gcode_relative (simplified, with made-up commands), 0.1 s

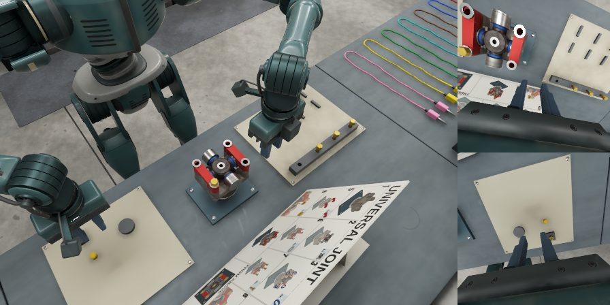R 429 -291 117, 1 0 -100, 0 -100 0, 27. L 528 100 171, 0 1 -100, -10 100 1, 27. Base. Camera 761 -211 716, -43 35 -83, 62 78 1

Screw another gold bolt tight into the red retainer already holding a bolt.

T2 G91 G1 X2.6 Y20.5 Z-12.0 A0.0 B-0.1 C5.7 S27.1
